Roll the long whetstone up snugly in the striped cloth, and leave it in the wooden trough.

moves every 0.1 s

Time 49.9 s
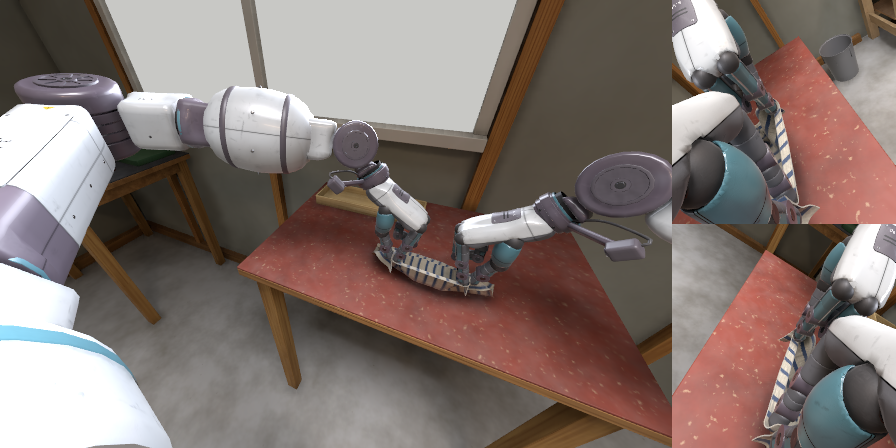C536 R567592328500600500414500552000t517546653i527562655m509556579e645551219 L536591345500600500407500536000t521455654i525436655m509444578e401523353

hold
hold
hold
R509490517e496492512 L509490519
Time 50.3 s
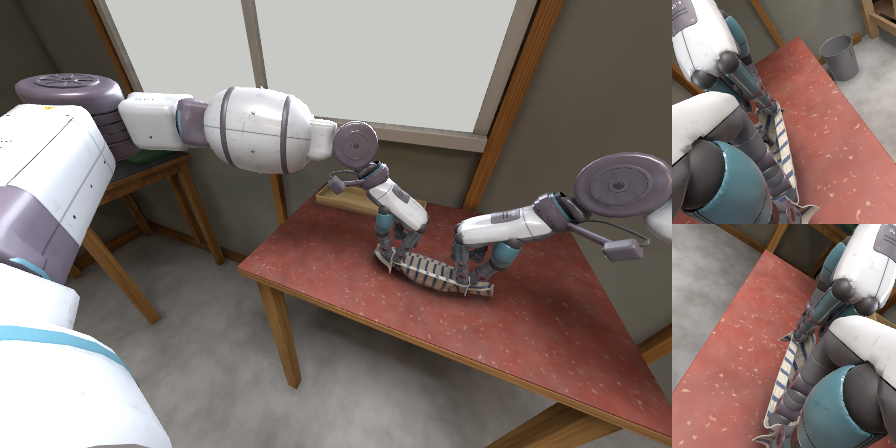C536 R567592328500600500414500552000t517546653i527562655m509556579e645551220 L536591345500600500407500536000t521455654i525436655m509444578e401523353

R517481536e492488523 L518482538
R523483548e488489531 L524484551
R524497549e486499532 L523497552
R524510547e485505531 L522510550
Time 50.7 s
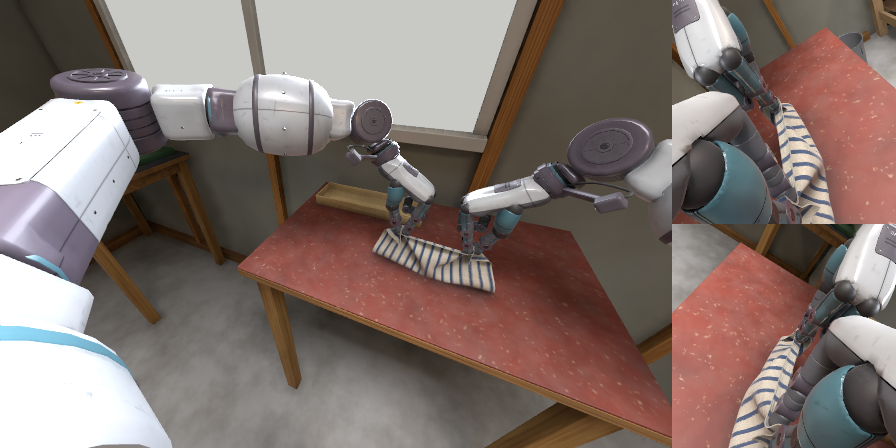C536 R575587344500600499414500552000t517547653i527562655m509556579e641547231 L544586362500600499407500536000t521455654i525436655m509444578e410522357

R523522543e484511529 L519522546501500500500
R522532537e485515524 L515533542
R521539531e487518519 L512539537
R519542522e490519513 L505542529
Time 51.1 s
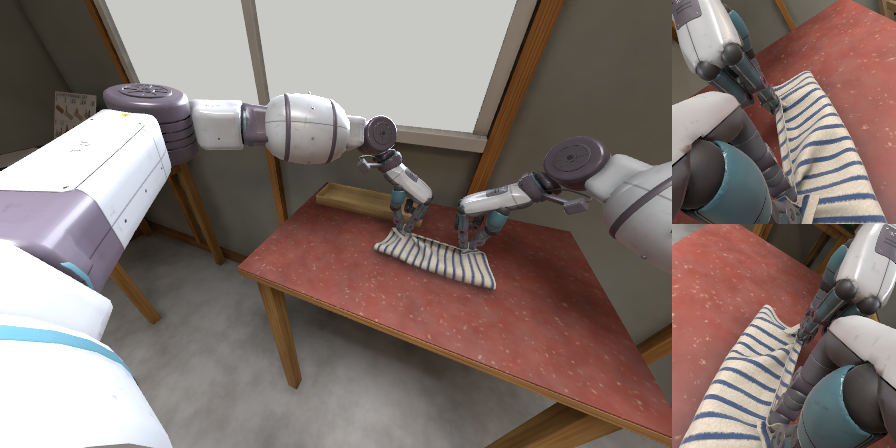C536 R585600361499600499414500552000t517548653i527564655m509556579e634553242 L552600381500600499407500536000t521455654i525435655m509444578e422527361

R516538513e494517506 L500538521
R511523504 L497523512
R506509499 L496509505
R504501498
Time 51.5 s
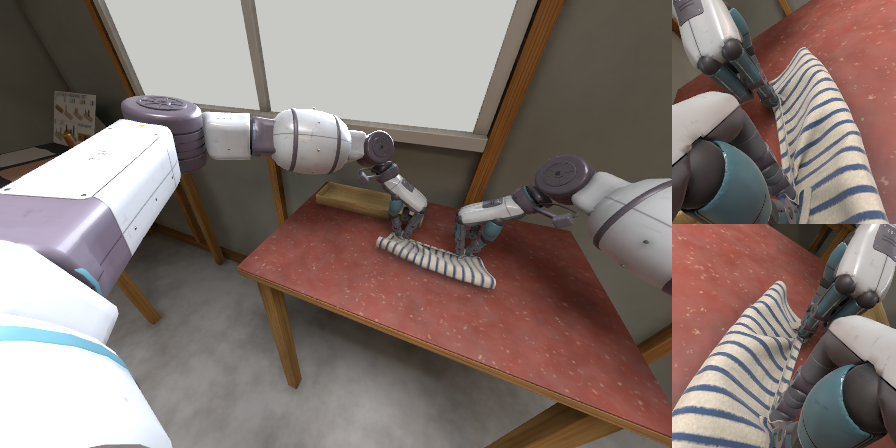C536 R588608364499600500415499552000t517550653i527567656m509556579e632558244 L552607385500600499407501536000t520452653i524432656m509444578e425532362

hold
hold
hold
R505501498500504499500t505512496i501480493 L495501503501496501500t503486495i504521492
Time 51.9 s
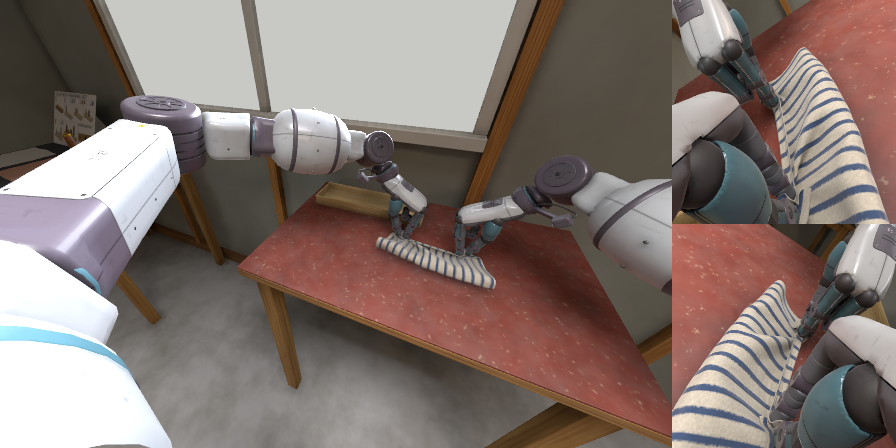C536 R588608364499600500415499552000t517551653i526567656m509556579e632558244 L552607385501600499407501536000t520452653i524432656m509444578e425532361

R508499497500510499500t504501499i499492497m500500503 L494499505501491501500t502497498i502509497m500501503
R510495496500515499500t504480501i497515500m500500507 L492496505501486500500t501518501i498483501m500502509
R511492496500519499500t504466502i497528500m500497511 L491492505500482500500t501533501i497478499m500501508
R507489497500520500500t501466500i497534498m500498510e512485482 L492489504500481500500t500533500i496469498m500501510
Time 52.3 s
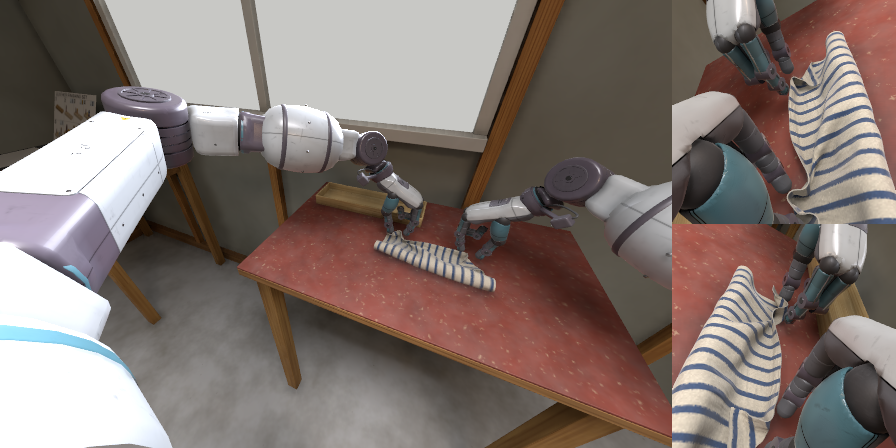C536 R591606363500600500426500567013t521534654i523580656m509554586e636556239 L550606387500600500402500519013t521466654i523419657m509446586e420529360

R504488497500520500500t500480499i498521498m500500507 L495487502500481500500t500520499m500500503
R500489496500520500500 L496490498501481501500t500507500m500500505
R496492493500521500500i500501500 L497492493501481501500i500497500e489481494
R491492489501520500500 L497493487501481500500e490483494
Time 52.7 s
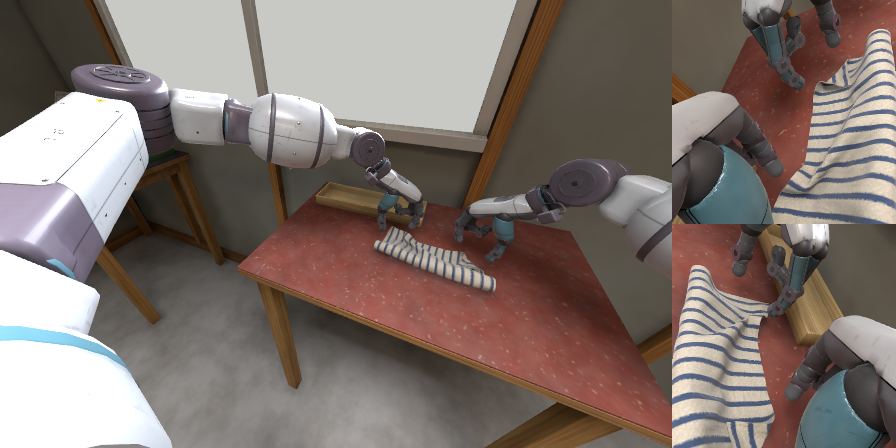C536 R591602361500600499452500588044t521514653i521601654m509554593e639550233 L548602386500600500401500489043t522485654i521398654m509446592e416521358

R489494484501520500500 L495494482500481500500
R487495481500520500500 L494494480500481500500
R488496481500521500500 L495495480500481500500
R490497484500521500500 L496498482500481500500
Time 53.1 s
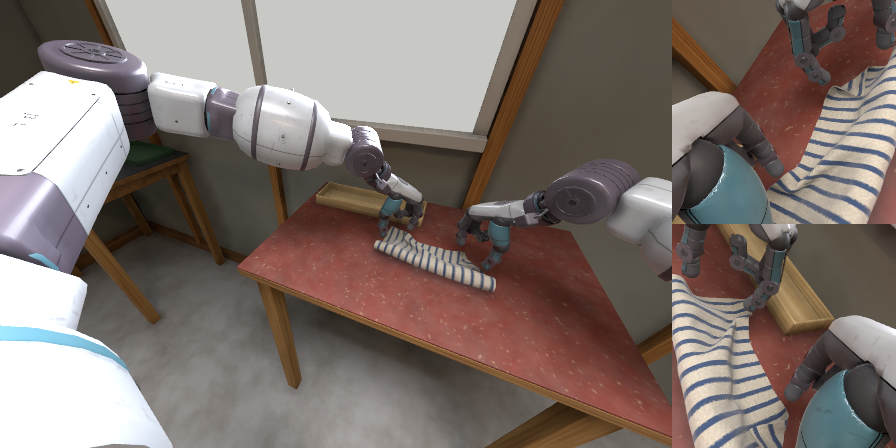C536 R586600355500600500475500597044t521514653i521601655m509554593e643545226 L546599379500600500406500466042t522485654i521399655m509446593e412514356

R492500486500520500500 L496500485500481500500
R494501488500520500500e501494497 L497500488500481500500
R495502489500520500500 L497501489500481501500
R496502490500521500500 L497502490500481501500e506500502
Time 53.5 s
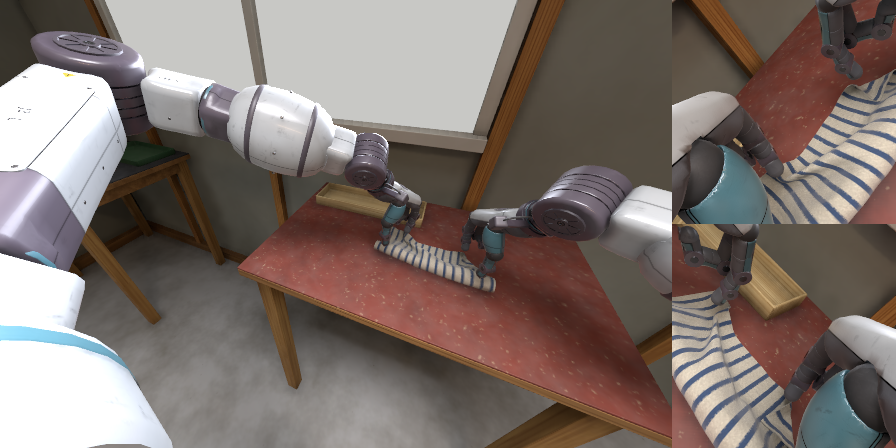C536 R584600349500600501507499600044t521514653i521601655m509554593e644543224 L544600373500600500420500439042t522485654i521399655m509446593e412512355

R497504489499520500500 L497504490500482500500
R498504490499515499500 L498505492500486500500
R499504492500510499500 L499504493501490500500
R500504495500505500500
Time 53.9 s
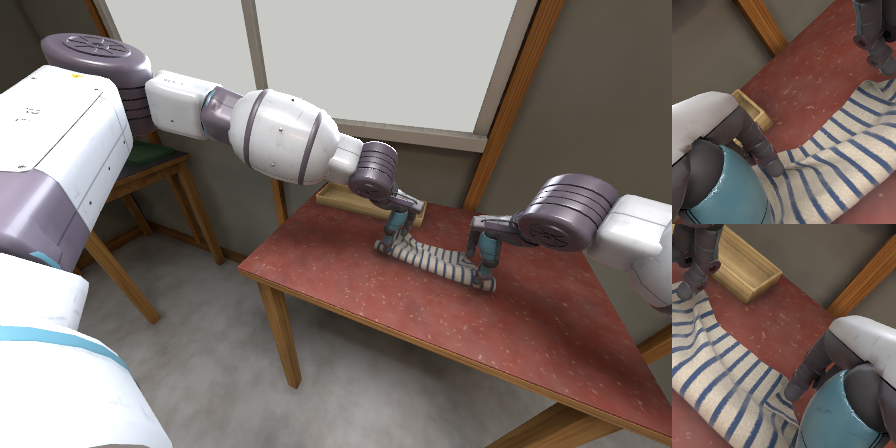C536 R583602345500600501527499596044t521514653i521601655m509554593e644544224 L543601369501600500433501426042t522485654i521399655m509446593e414512356

L500501498
hold
hold
hold
hold
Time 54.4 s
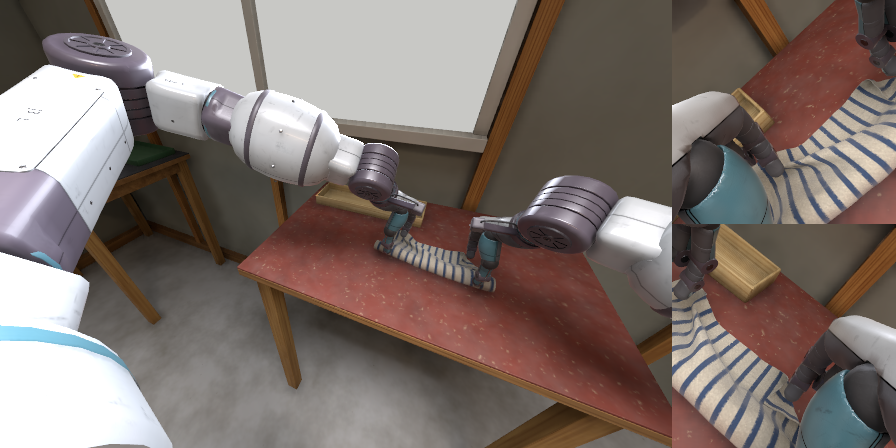C536 R583602345500600500527500596044t521514653i521601655m509554593e644544224 L543601369500600501433501426042t522485654i521399655m509446593e414512356

R500500499 L500500499
R499500499
L499500499
hold
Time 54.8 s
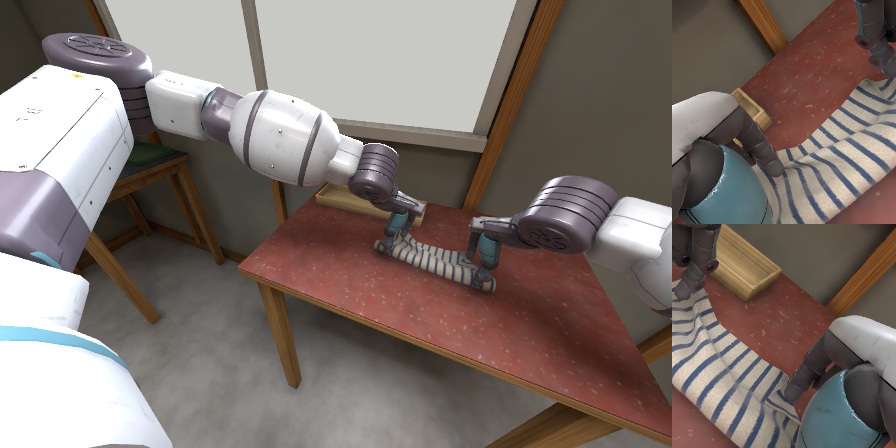C536 R583602345500600500527500596044t521514653i521601655m509554593e644544224 L543601369500600501433501426042t522485654i521399655m509446593e414512356

hold
hold
R498509497501503499500t500505500i500497500 L502509498500502499500t500496500i500503500
R497518495502505499500t500506500i500495500e499508501 L503518496501504499500t500495500i500505500
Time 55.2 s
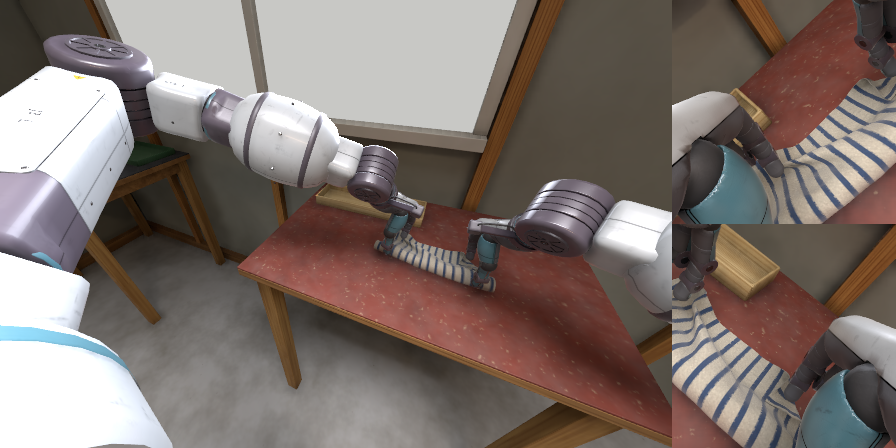C536 R582604344500600501530499596041t521516653i521600655m509554593e644545224 L544603369501600501432501427040t522483654i521400655m509446593e414513356

R497521495t500506500i500495500e500510499 L502521496502504498500i500505500
R499515498502501500500t500504500i500495500e500507498 L501516498502502498500t500496500i500505500
R499510499t500503500i500495500 L499510500t500496500i500505500
R500506500t500503500i500495500 L500505500i500505500
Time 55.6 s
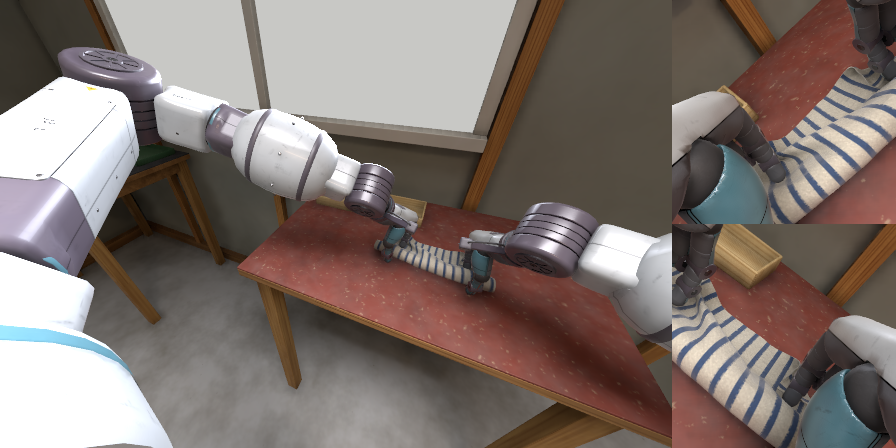C536 R581610343501600503531497595033t521521653i521594655m509554593e644548224 L544609368503600503430504429033t522479654i522406655m509446593e415517357

R501503501t501503500i501495500 L500503500t500496500i501505500
R501502502t501503500i501495500 L500502500t500496500i501505500
R501501502t500503500i500495500 L500502500t500495500i501505500
R501501502t500503500i500495500 Lt500495500i500505500
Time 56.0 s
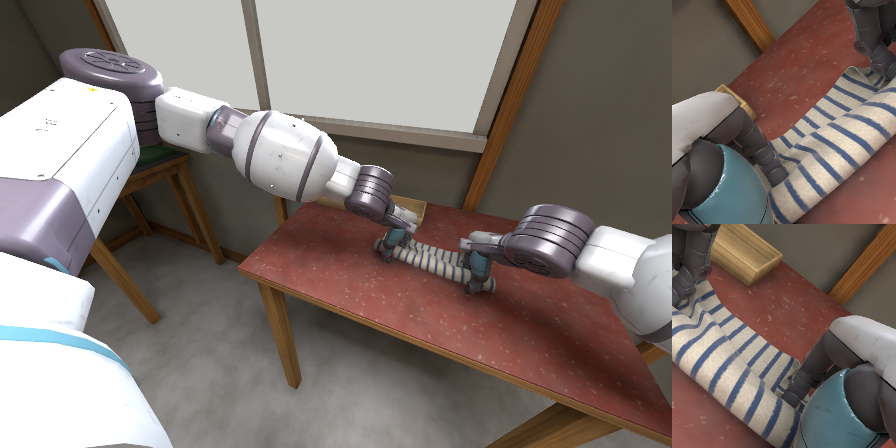C536 R582611344500600503531497595026t522525653i522588655m509554593e644549224 L544610368503600503430504429026t521475654i523412655m509446593e415517357

R501501502t500503500i501495500 L500502501t500494499i500505500
R501501502t500503500i501495500 Lt500494499i500505500
Rt500504500i501495500 Lt500494500i501505500
Rt500504500i500495500 L500502500i501506500
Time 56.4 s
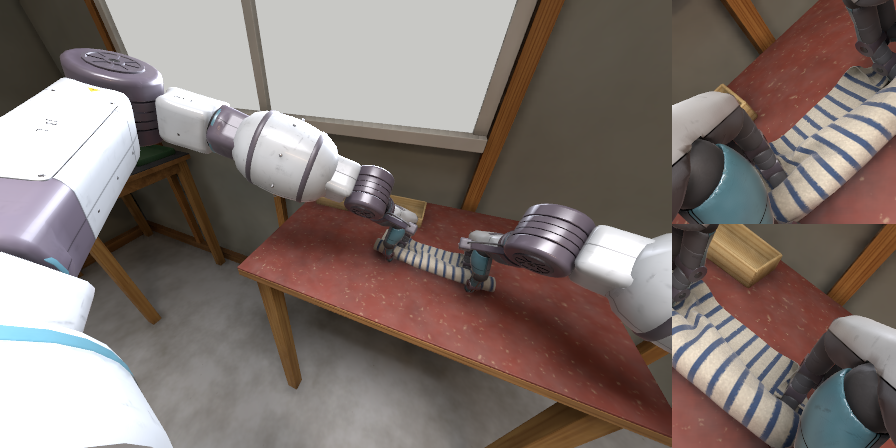C536 R582611344500600503531497595020t522528653i523582655m509554593e643549224 L544610368503600502430504429018t521471654i523418655m509446593e415517357

Rt500504500i500495500 Lt500495500i501506500
Rt499504500i500495500 Lt500493500i500506500
Rt500504500i501494500 Li500506500
Rt500504500i501494500 Lt500492499i501507499
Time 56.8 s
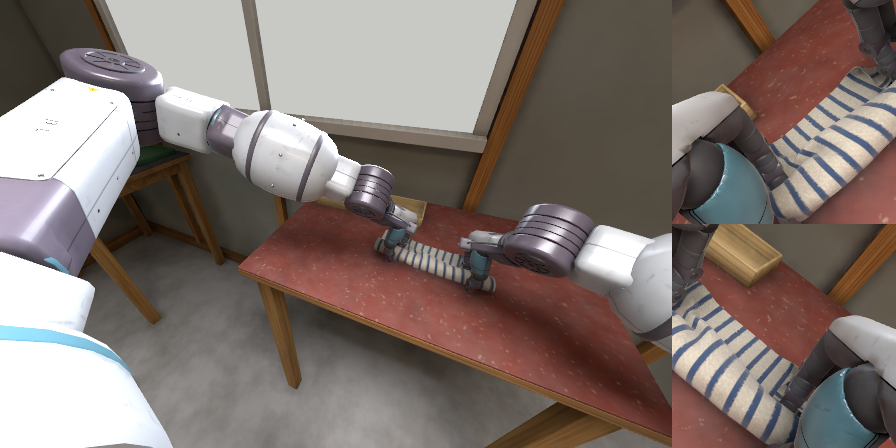C536 R582611345500600503531497595015t521531653i523578656m509554593e644549224 L544610368503600502430504429015t521469654i523421656m509446593e415517357

Rt500505500i501493500 Lt500494499i501505499
Rt500502500i500495499 Lt501487497i502512497m500500499
Rt501510498i502489497m500500499 Lt502481496i503518495m500501496
Rt501517496i503482494m500499496 Lt502478494i504521493
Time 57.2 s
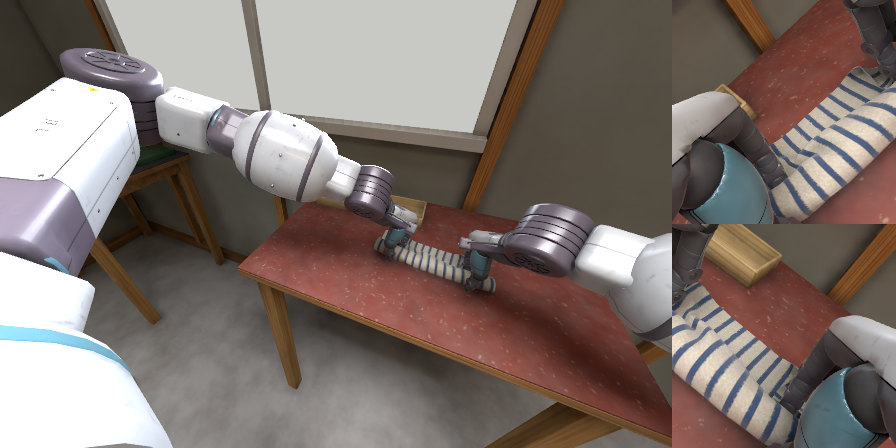C536 R582611344500600503531497595015t522530654i524577656m509554592e644549224 L544610368503600503430504429014t521468654i524422656m509446590e415517357

Rt501521495i503479493 Li503521493m500500496
Ri503479493m500500496 Lm500500496
Rm500500496 Lm500500496
Rm500500496 L500502501m500500496
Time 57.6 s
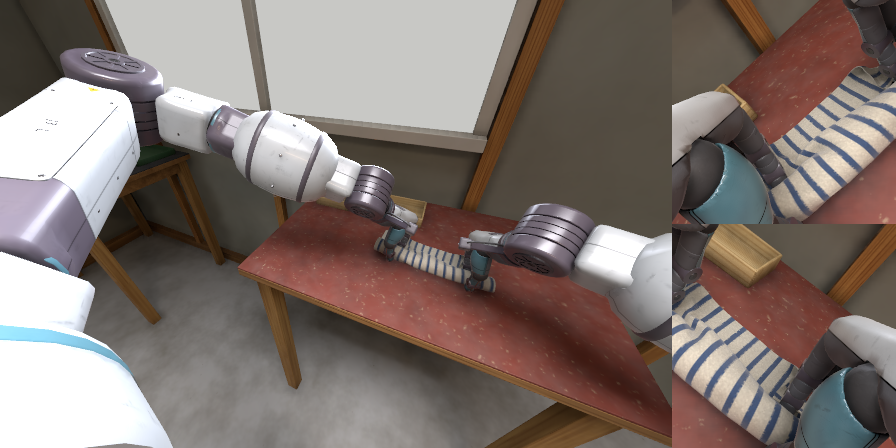C536 R582611344500600503532497595014t522531654i523576656m509554587e643549224 L544610368503600503430504429014t521468654i523422656m509446585e415517357

R500499502500500499500m500500496 L500500501m500500496
R499496503501500499500m500500496 L500497501m500500496
R498490504m500500496 L500491501m500500496
R499483503m500500496 L501483501m500499497
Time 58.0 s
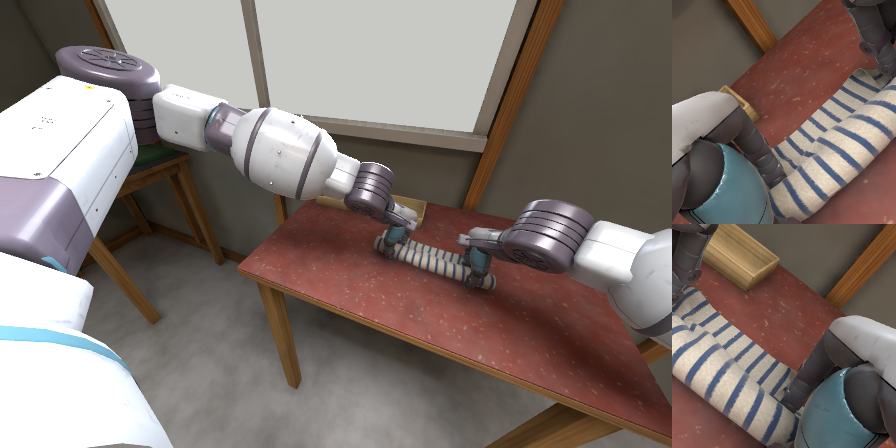C536 R582608345501600504532496595014t521531654i523576656m509554582e643548225 L544608368503600503430504429014t521468654i523422656m509446580e414516357

R500477503m500501497 L502478502
R501476504e499486503 L504476503m500498499e498491497
R501481505m500501499 L504481504e499494498
R500489504m500501499 L503490502
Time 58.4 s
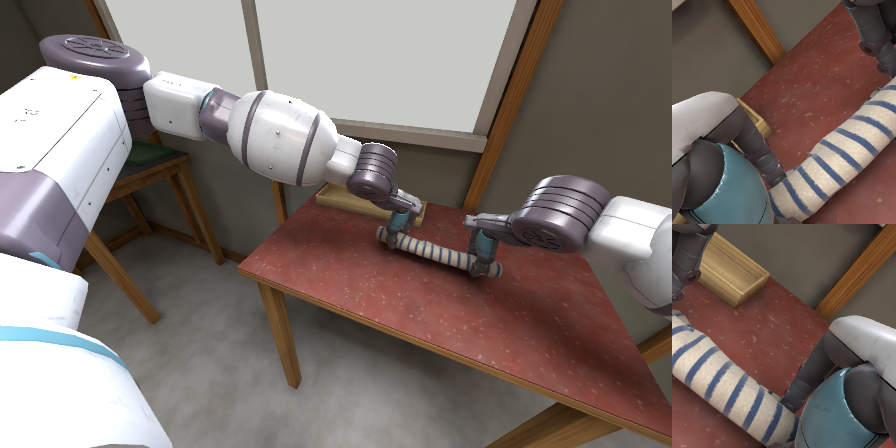C536 R583600347502600504532496595015t521531654i523576656m509555579e643544226 L545600370503600503430504429015t521468654i523422656m509444579e413513356

hold
hold
R499499500
hold
R496499503 L498499501
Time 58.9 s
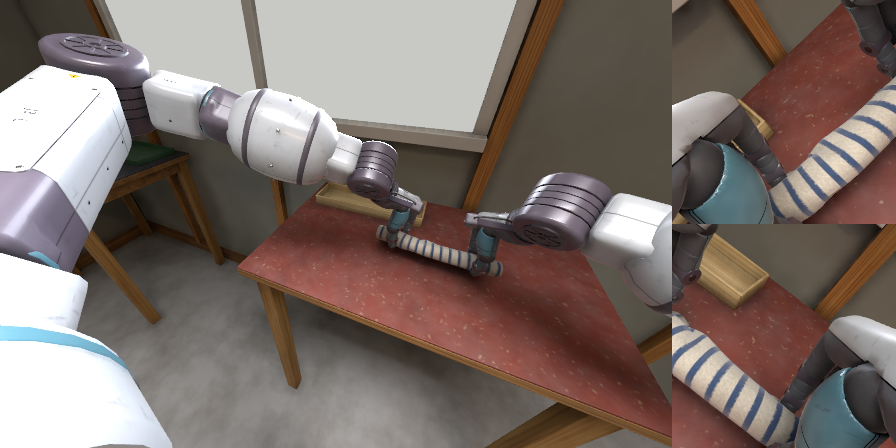C536 R583600347502600504532496595015t521531654i523576656m509556579e643543226 L545599370503600503430504429015t521468654i523422656m509444579e413512356

R491499509 L493499506500500500500
R484498517501498500500 L485498514500499500500
R476498525501497500500e486498529 L477498522500498499500
R469498532500497500500e481497537 L470498528500498499500
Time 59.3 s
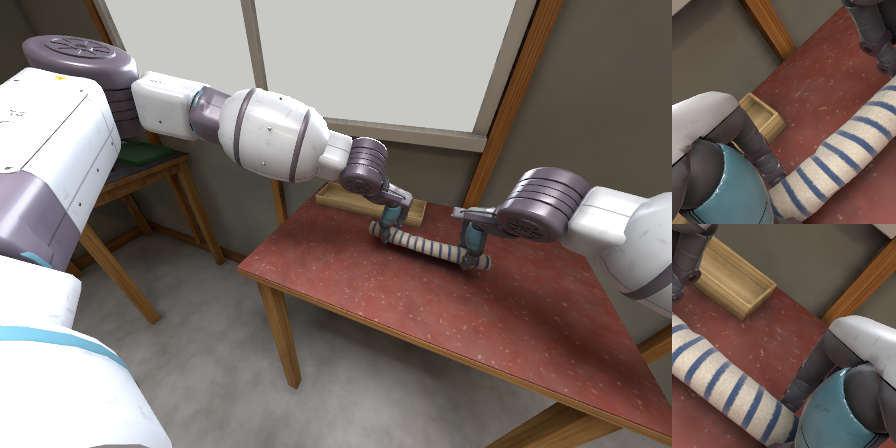C536 R578600353501600504530496595015t521531654i523576656m509556579e640543233 L539599375503600503431504427015t521469654i523422656m509444579e407513354

R464497537500497500500e476498543 L465498532500498500500
R463497540500497500500e473500544 L463497535500498500500
R463497540501496500500e471500543 L462498535500497500500
R462497540501496500500e471499539 L463497535500497500500
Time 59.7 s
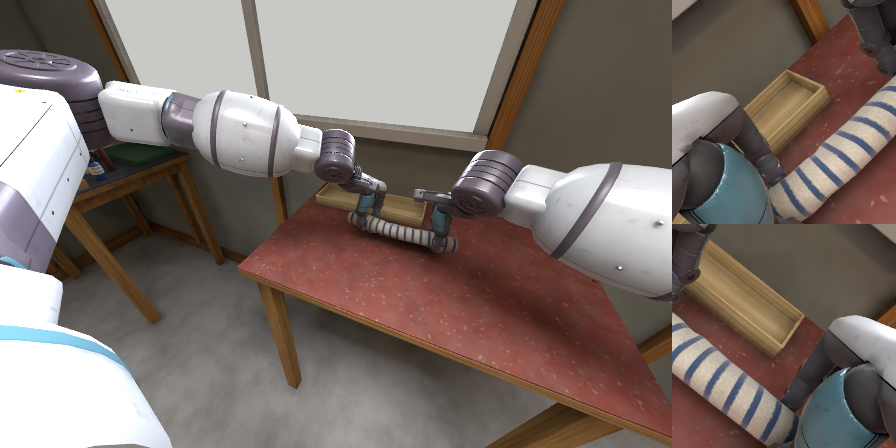C536 R566599366501600503528497596015t521531654i523576656m509556579e630543250 L527598387503600503434504425015t521468654i523422656m509444579e394517349

R462497539501496500500e468499540 L462498534500497500500
R462497539501497500500e466500539 L462496535500498500500
R462497540501497500500e464501538 L462498535500498500500
R467497542501497500500e464500534 L467497538500498500500
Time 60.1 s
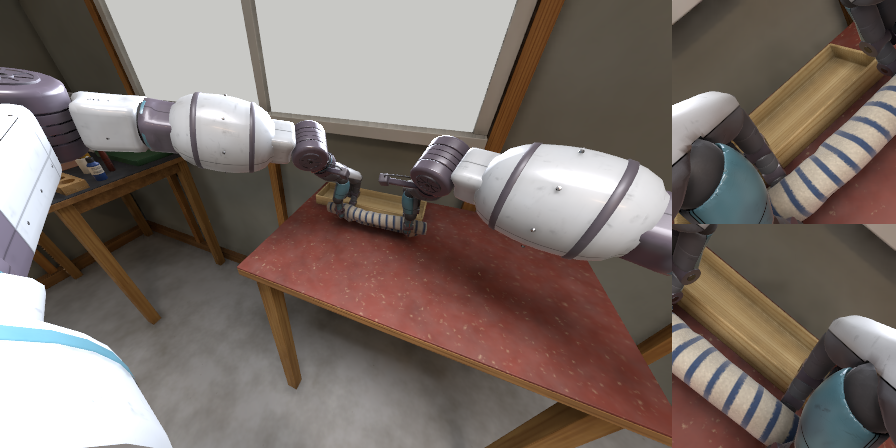C536 R550598384501600503523496597015t521531654i523576656m509556579e617542266 L510597403503600503437504422015t521468654i523422656m509444579e384521344

R474498544501497501500e464500532 L475498541500498500500
R487499546e467501527 L490498544500498500500
R504500547501498500500e471503522 L507500546
R516500548e473503519 L519500547
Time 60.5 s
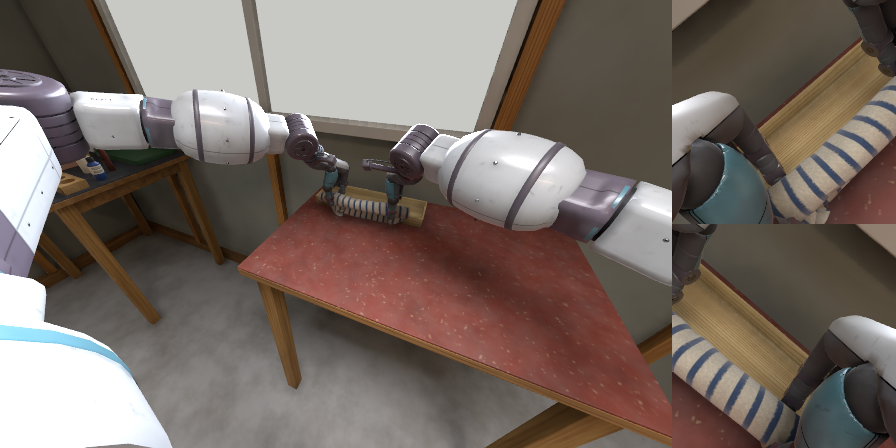C536 R544598400501600503521497598015t521531654i523576656m509556579e603543277 L503597419503600503439504421015t521468654i523422655m509444579e387521346

R520500546e473503518 L522501545
R517505540e475506515 L519505538
R512511531e479509512 L514512529
R508517522e483513509 L510517520
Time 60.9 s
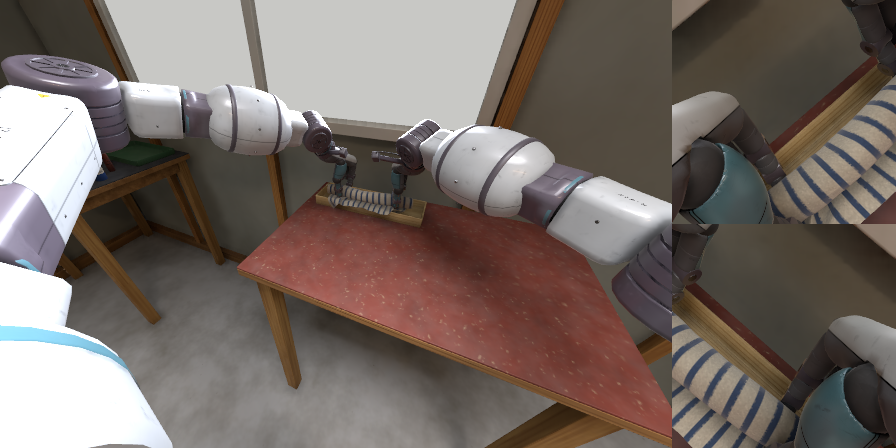C536 R552600418501600503520497598015t521531654i523576656m509556579e592545284 L511600437502600502439503420015t521468654i523422655m509444579e401519352

R505519515e487512507 L507519513
R503517510e492510503 L505517509
R502515506e495508502 L504515505
R501511504 L503510503
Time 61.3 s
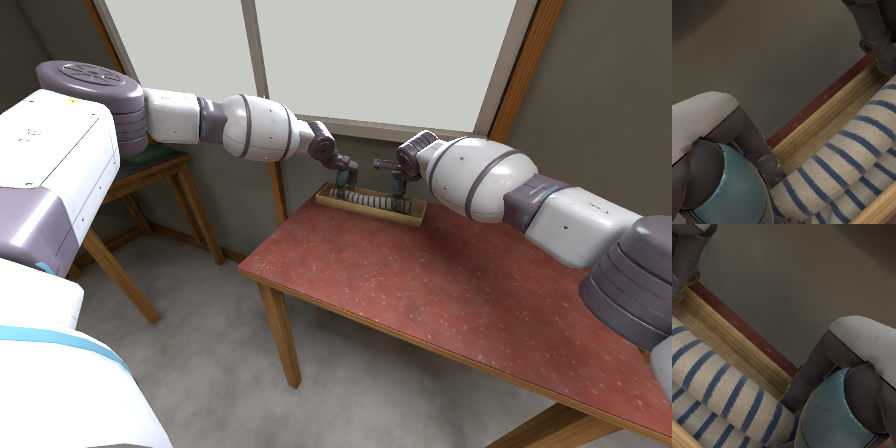C536 R554607423501600504520496598015t521531654i523576656m509556579e588549286 L513607441503600503440504420015t521469654i523422655m509444579e406521355

hold
R499501500 L501501500
hold
hold
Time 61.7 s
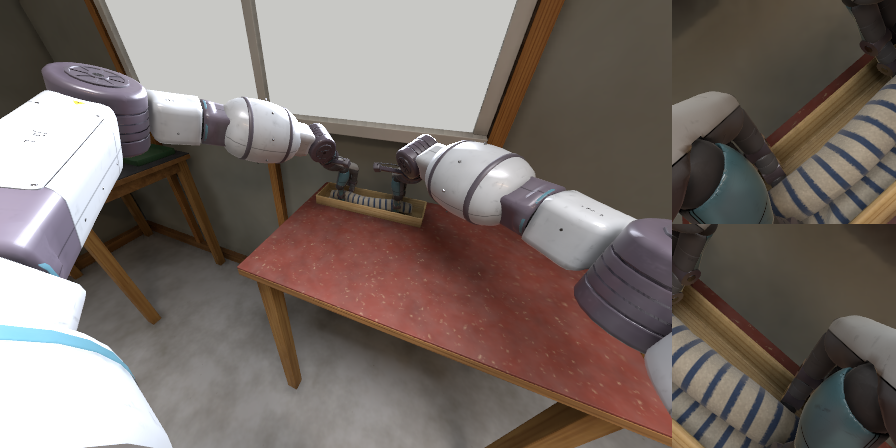C536 R554609423501600504520496598015t521531654i523576656m509556579e588550287 L514608442503600503440504420015t521469654i523422655m509444579e407521355

hold
R499498500t501518496i503482494m500500501 L501499499t501480495i503517495m500500501
R498496499t501509498i501495497m500500502 L500497499t501490498i501505498m500499504
R498492499t500499500i499509499m500500507 L500492498t500502499i499492499m500503508
R498487499t500495500i498513499m500499508 L501487498t500506499i499488499m500501507
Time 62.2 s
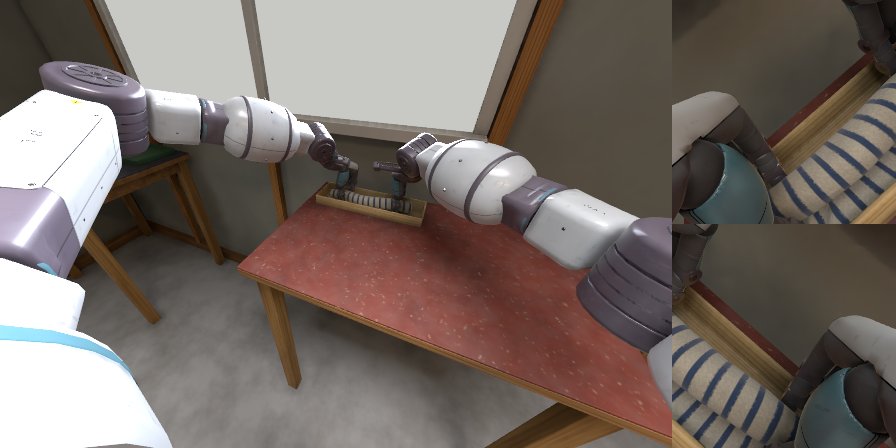C536 R554608423501600504520496598016t521531653i523578655m509556580e588549286 L513607441503600503440504420016t521468654i523421655m509444581e406521355

R499476498t500493500i498513499 L501476497t500507499i499488499
R500468496t500495500i499508500m500500503 L499467497t500505500i499493500m500500503
R497460491i500502500m500500503e509477496 L496460492i500498500m500500506
R492458484m500499506e513475493 L493458484i500501500
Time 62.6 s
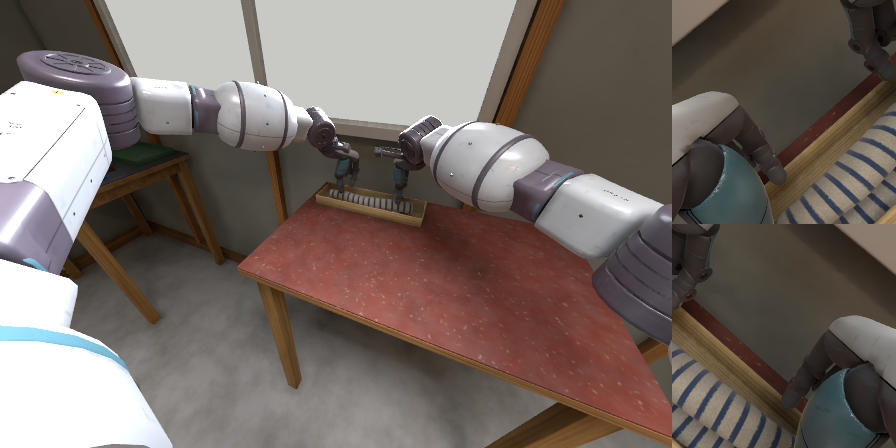C536 R553596421501600504520496598028t521526653i522592655m509555588e590543285 L513595440503600503439504421027t521475653i522409654m509446589e403517353

R488460475e519476489 L489461475i500501500e474494487
R486466468i500499500m500500502e523481485 L486466468
R485476465m500500501e522485486 L484477464
R485484466e520489486 L485484466
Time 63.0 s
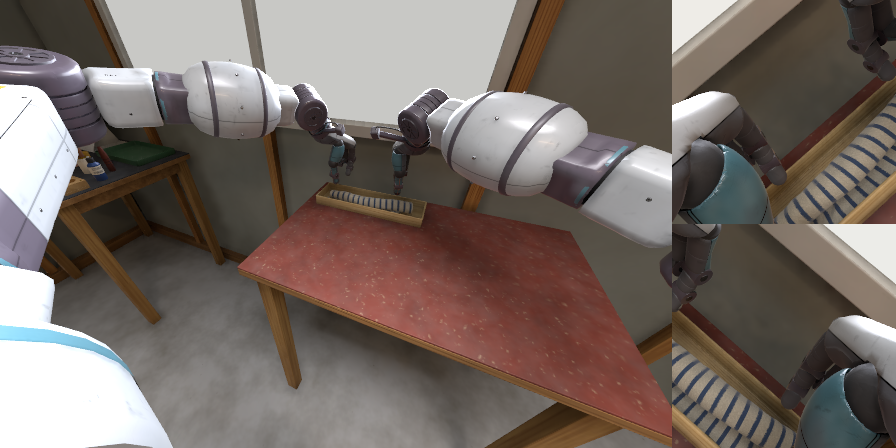C536 R548581410501600505520495598027t521525653i522591655m509554593e599535280 L508581428503600504439505421027t521475653i522409654m509446593e391516347

R489493474e514494490 L489492474
R493497484499500501500e509497493 L493496484
R497500493
hold
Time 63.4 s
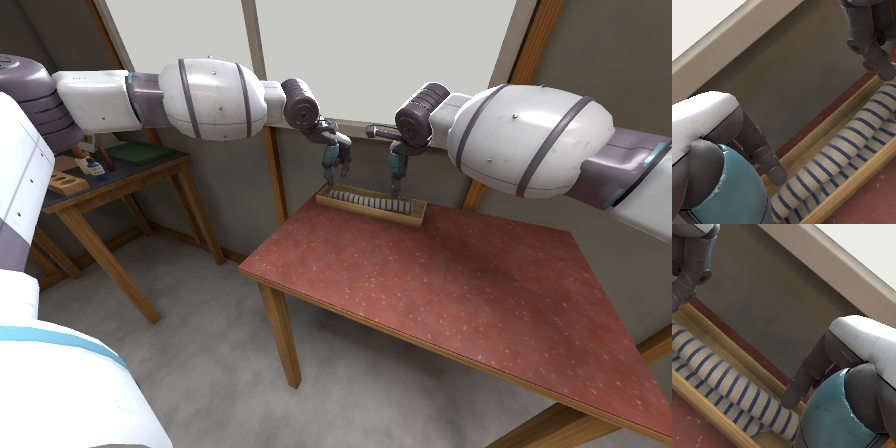C536 R545579402501600505520495598027t521525653i522590655m509554593e603533277 L504578420503600504439505421027t521475653i522409654m509446593e385517344

hold
L500500500
hold
hold
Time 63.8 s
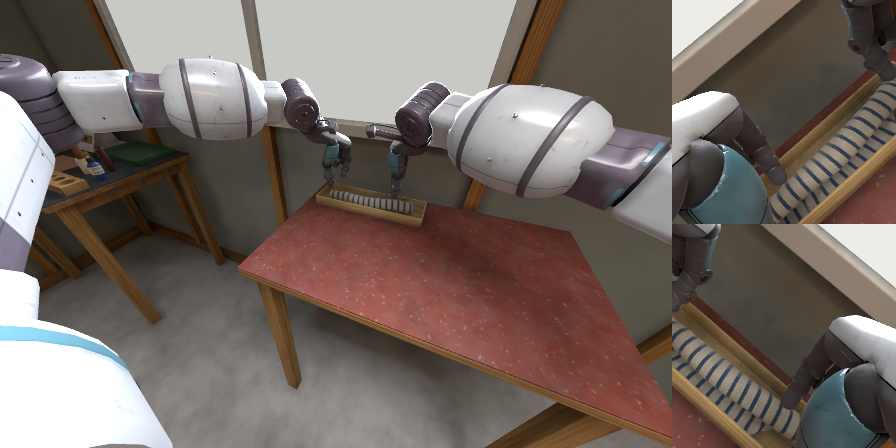C536 R544579402501600504520496598027t521525653i522590655m509554593e603533277 L504579420503600503439504421027t521475653i522409654m509446593e385517344

hold
hold
hold
hold
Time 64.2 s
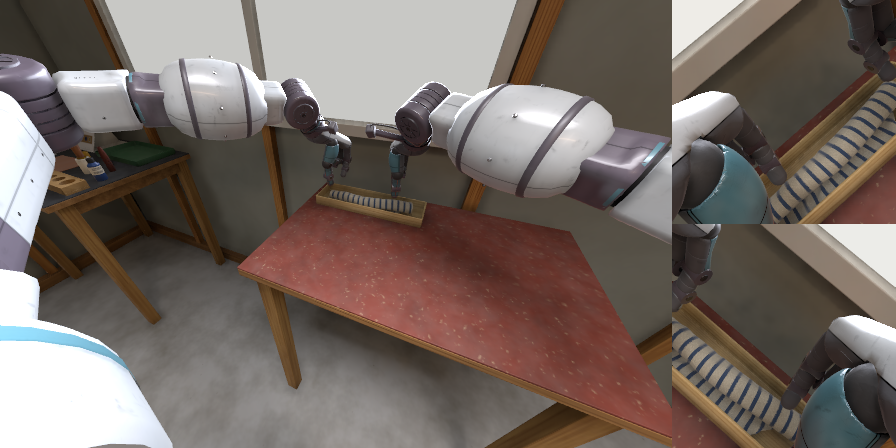C536 R544579402501600504520496598027t521525653i522590655m509554593e603533277 L504579420503600503439504421027t521475653i522409654m509446593e385517344

hold
hold
hold
hold
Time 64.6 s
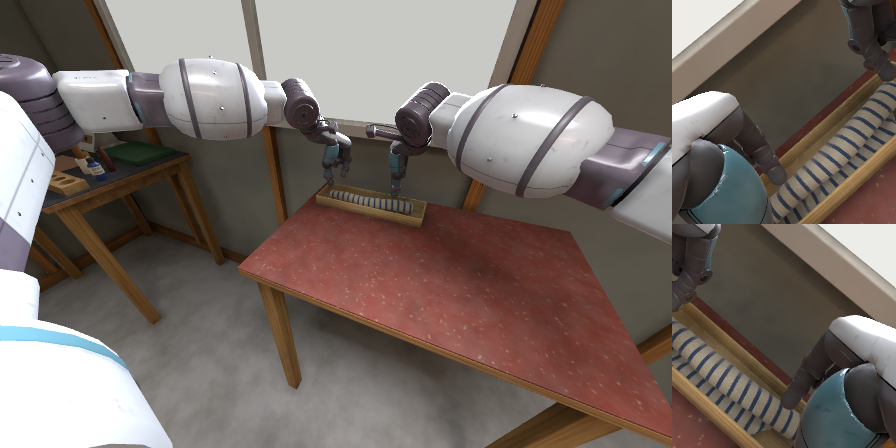C536 R544579402501600504520496598027t521525653i522590655m509554593e603533277 L504579420503600503439504421027t521475653i522409654m509446593e385517344

done
